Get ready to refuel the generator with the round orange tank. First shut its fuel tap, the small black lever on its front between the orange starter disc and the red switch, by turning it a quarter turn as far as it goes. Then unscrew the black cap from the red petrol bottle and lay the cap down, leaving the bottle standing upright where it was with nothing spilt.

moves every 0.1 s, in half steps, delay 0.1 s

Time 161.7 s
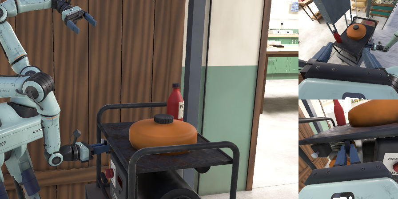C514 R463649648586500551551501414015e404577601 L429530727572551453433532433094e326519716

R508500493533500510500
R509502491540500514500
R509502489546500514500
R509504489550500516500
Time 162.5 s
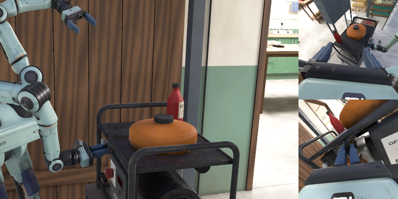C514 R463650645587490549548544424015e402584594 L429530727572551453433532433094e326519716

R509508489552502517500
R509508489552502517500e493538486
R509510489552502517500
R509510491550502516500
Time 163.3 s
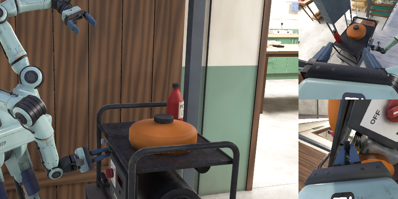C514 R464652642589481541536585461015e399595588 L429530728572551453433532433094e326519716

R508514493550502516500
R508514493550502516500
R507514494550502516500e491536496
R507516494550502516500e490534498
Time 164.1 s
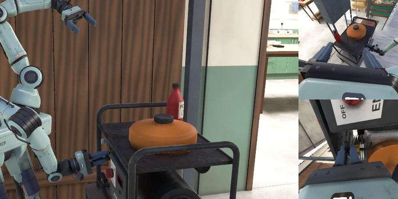C514 R465655641593477530522597506016e396606586 L429530728572551453433532433094e326519716

hold
hold
R506508496509502504524 L527512495500492500500
R502510495 L551524490503484499500
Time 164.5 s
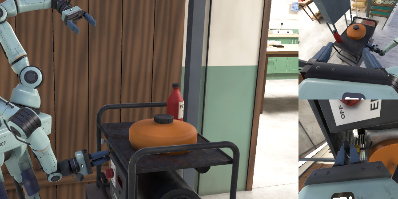C514 R465656641593477530521597509017e395606586 L429530728572551453433532433094e326519716

R482508492 L587540483505472498500
R456508485505500502500 L607550478508462497500
R430500475504496511500 L621558476508456497500
R424482465505492518504 L628562475508454497500
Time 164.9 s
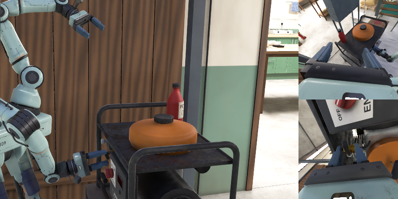C514 R461657640593478528519597512040e394608585 L442536725579551466445534424094e329517712

R446454464505488528500e480394443 L630564476506454496500
R474428470507484538500 L628566475504454495500
R500410476506482545500 L624572475502454495500
R509402480507482547505 L620576473501456494500
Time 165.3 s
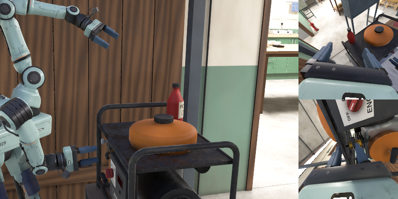C514 R453650634594492534502599516044e390595576 L463546720585551488466538414094e340512705

R511402481507482547500 L615582474498460490500
R511400481507482547500 L610588471494462489500
R511400485506484549500 L604594470490466489500
R511398490504488548505 L598600468486468487500
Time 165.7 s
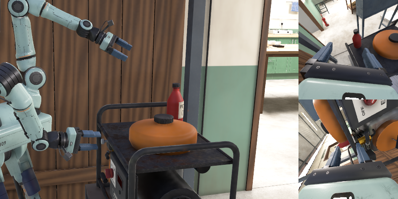C514 R455634631589515544475595519049e384565573 L482560716588547507488538408094e357508703

R509396495504492550500 L592604467482472485500
R508396502504498550503 L586610467479476484500
R508398510501504551500 L580614464476480480500
R510402518499508550503 L574618463474482479500
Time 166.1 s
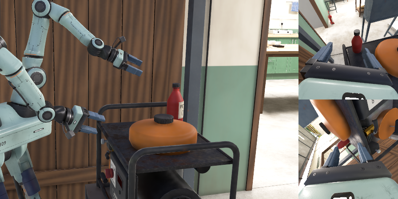C514 R457617630579537548449584519057e370540577 L497577711589541517505529404094e381508715

R509406524495514548500 L572620463472484479500e680616606
R509408528494520548500 L569618464472486479500
R506414536490524546500 L562610469472486479500
R504418544489526543505e493464549 L554600474476488480500
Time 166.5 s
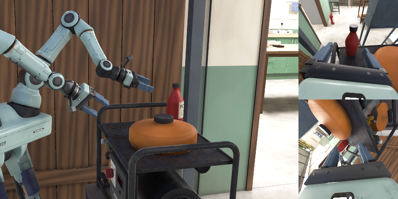C514 R458602634570559541430568523060e360528583 L508596705592534520516513402094e411524732

R502424549488528541500 L541582477481490485500
R502426549486530540500 L532562482487494490500
R502428549486532540500 L518538489492496494500
R502428549487530538504 L509518495
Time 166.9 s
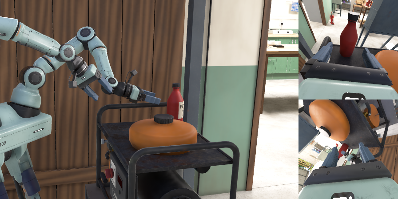C514 R459589642560576526420552531065e360522592 L515609701593529521522501402094e428543737

R500434548486528535500
R501440542488526532500
R500454533490522526500
R500464524494516519500
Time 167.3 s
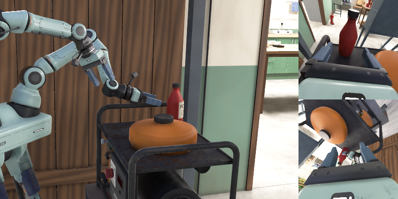C514 R460579649547588512417538541069e368522602 L516610701594528522523499403094e430546737

R498480514495508511500
R498490505498504505500
R499498502
hold
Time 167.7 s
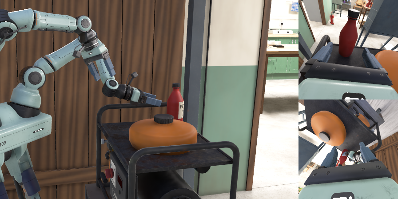C514 R459575652541591508417534545069e372523607 L516610701594528522523500403094e430546737

hold
hold
L520506505
L542512510
L573520518501500498500
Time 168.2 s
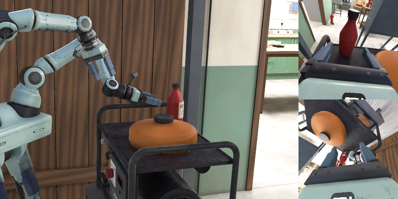C514 R459575652541591508417534545069e372523607 L516610701594528522523500403094e430546737

L593526523
L599528523
L593528523
L577522520
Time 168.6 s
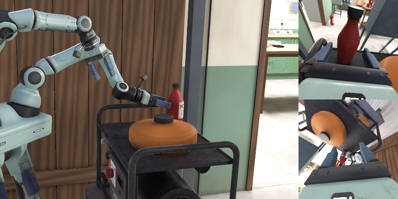C514 R459575652541591508417534545069e372523607 L529614704594527522523500403094e434553737

L563518516
L545514512
L533510509
hold
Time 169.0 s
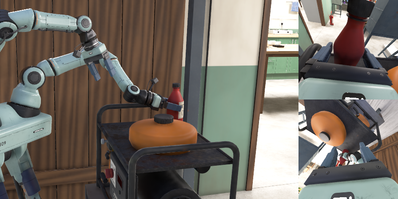C514 R459575652541591508417534545069e372523607 L541617707594527522523500403094e438560735

L510502502
L503500499
L501500498500500500460
L500500500500500500460
